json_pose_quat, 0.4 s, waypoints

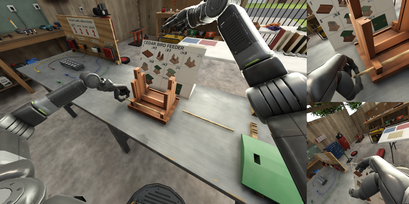R 696 124 381, 1 90 -43, 100 -2 0, 54, tips 15 12 125, 24 81 125, 6 81 125, -10 40 66, -22 39 59. L 524 322 33, -8 -30 -95, -97 26 0, 0, tips 18 -36 106, 20 -54 108, 7 -45 62, -10 -43 56, -22 -42 51. Base. Head 16 40. Camera 125 25 480, 67 21 -71, 27 -96 -3
{"right": {"position": [0.696, 0.124, 0.381], "rotation": [0.374, -0.603, -0.594, -0.380], "gripper": 0.054, "thumb": [0.015, 0.012, 0.125], "index": [0.024, 0.081, 0.125], "middle": [0.006, 0.081, 0.125], "ring": [-0.010, 0.040, 0.066], "little": [-0.022, 0.039, 0.059]}, "left": {"position": [0.524, 0.322, 0.033], "rotation": [0.124, 0.603, -0.782, 0.094], "gripper": 0.000, "thumb": [0.018, -0.036, 0.106], "index": [0.020, -0.054, 0.108], "middle": [0.007, -0.045, 0.062], "ring": [-0.010, -0.043, 0.056], "little": [-0.022, -0.042, 0.051]}, "base": [0.000, 0.000, 0.000], "head": [0.273, 0.695]}

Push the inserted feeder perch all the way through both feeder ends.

{"right": {"ring": [-0.010, 0.041, 0.066], "little": [-0.021, 0.040, 0.058]}, "left": {"position": [0.520, 0.307, 0.034], "thumb": [0.019, -0.042, 0.103], "index": [0.020, -0.047, 0.105], "middle": [0.007, -0.045, 0.063], "little": [-0.021, -0.041, 0.051]}}
